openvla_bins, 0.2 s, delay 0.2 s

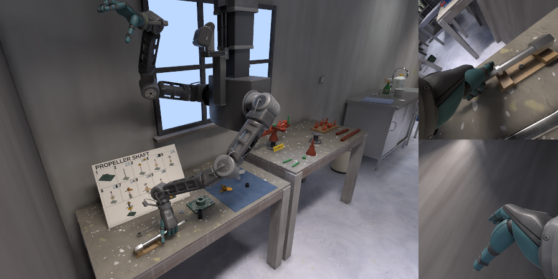R -321 -398 787, -29 82 -48, -36 -56 -74, 96, tips 15 -12 123, 21 106 124, 4 106 125, -13 107 122. L -207 471 1124, -9 85 52, -59 -47 65, 0, tips 65 -96 79, 22 -48 68, 5 -49 67, -12 -47 66. Base. Camera 851, -3 -93 -37

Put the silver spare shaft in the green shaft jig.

128 128 128 128 128 128 255 128 128 128 128 128 128 128 128 128 128 128 128 128 128 128 128 128 128 0 128 128 128 128 128 127 128 128 126 128 128 127 128 128 128
